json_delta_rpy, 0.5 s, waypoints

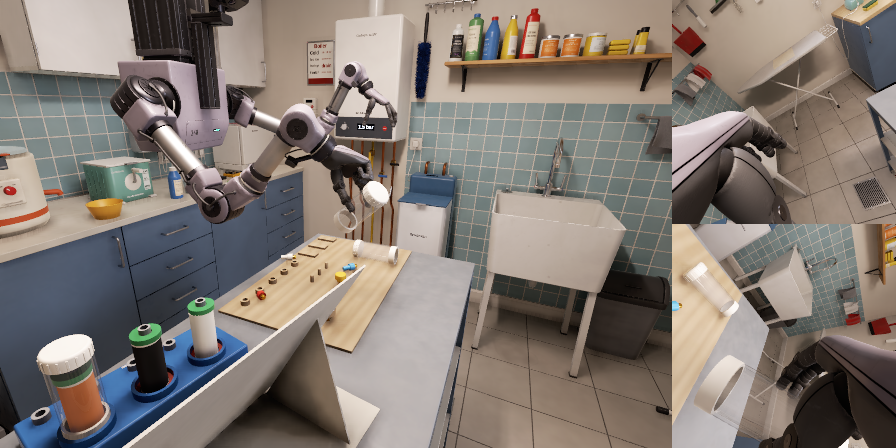R 645 -268 280, 46 -27 -84, 51 86 0, 51, tips 14 12 124, 23 78 125, 5 78 125, -12 42 56, -28 40 51. L 592 425 424, 0 0 -100, -100 0 0, 96, tips 15 12 123, 26 -105 124, 5 -106 125, -16 -106 122, -40 -102 103. Base. Camera 770 -1022 496, -22 92 -33, 97 24 1

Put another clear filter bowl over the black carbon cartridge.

{"right": {"position": {"x": 0.0, "y": 0.0, "z": -0.4}, "rotation": {"roll": 0.0, "pitch": 0.1, "yaw": 0.0}, "grip": 0.38, "thumb": {"thumb_x": 5.0, "thumb_y": 34.0, "thumb_z": -8.0}, "index": {"index_x": -0.9, "index_y": -16.3, "index_z": -3.0}, "middle": {"middle_x": 0.0, "middle_y": -16.5, "middle_z": -4.5}, "ring": {"ring_x": 0.0, "ring_y": 1.0, "ring_z": 0.0}, "little": {"little_x": 0.0, "little_y": 1.0, "little_z": -1.0}}, "left": {"position": {"x": 0.1, "y": 0.0, "z": 0.0}, "thumb": {"thumb_x": 0.0, "thumb_y": -0.1, "thumb_z": 0.0}}, "base": {"forward": -11.0, "left": -14.5, "turn_left": -2.6}}
